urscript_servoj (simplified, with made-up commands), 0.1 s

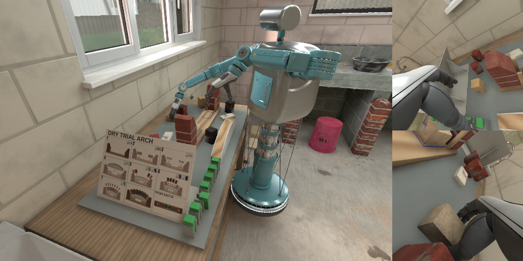R joints 63 34 -73 44 101 -38 -68, 631 -306 58, 21 -15 -97, 58 82 0, 63, tips 15 7 125, 21 86 126, 4 84 125. L joints 121 58 -105 121 71 -72 67, 484 236 364, 0 0 -100, -100 0 0, 96, tips 15 12 123, 21 -106 124, 4 -106 125. Torso joints 363. Base. Camera 794 1039 709, -21 -84 -50, -97 25 -2
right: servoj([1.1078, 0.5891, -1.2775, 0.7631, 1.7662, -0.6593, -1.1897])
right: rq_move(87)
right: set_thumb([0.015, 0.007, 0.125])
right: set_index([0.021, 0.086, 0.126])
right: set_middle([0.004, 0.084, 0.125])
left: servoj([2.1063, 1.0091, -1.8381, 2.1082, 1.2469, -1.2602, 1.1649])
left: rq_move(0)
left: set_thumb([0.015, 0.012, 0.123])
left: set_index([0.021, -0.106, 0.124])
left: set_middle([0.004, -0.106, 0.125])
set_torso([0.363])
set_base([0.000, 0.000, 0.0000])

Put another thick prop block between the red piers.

right: servoj([1.0990, 0.5755, -1.2680, 0.7388, 1.7725, -0.6555, -1.2128])
right: rq_move(133)
right: set_thumb([0.015, 0.017, 0.125])
right: set_index([0.021, 0.079, 0.126])
right: set_middle([0.004, 0.076, 0.125])
set_base([0.000, 0.000, -0.0001])
